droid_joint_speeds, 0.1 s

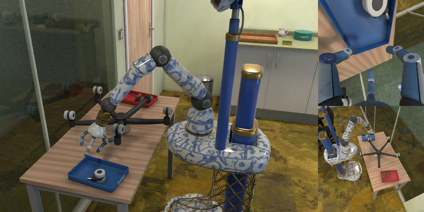R joints -35 37 -3 102 1 16 -10, 556 303 126, 38 21 -90, 66 62 42, 80, tips 0 -48 146, 42 24 147, -42 24 146. Torso joints 520. Base. Camera -90 1414 967, 23 -87 -44, -97 -26 1

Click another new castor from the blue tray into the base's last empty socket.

[-0.15, -0.01, 0.19, -0.05, 0.20, 0.53, 0.23, 0.44, 0.000, 0.000, 0.000, 0.000, 0.000, 0.000, 0.000, 0.000, 0.000, 0.000, 0.000, 0.000, 0.00]
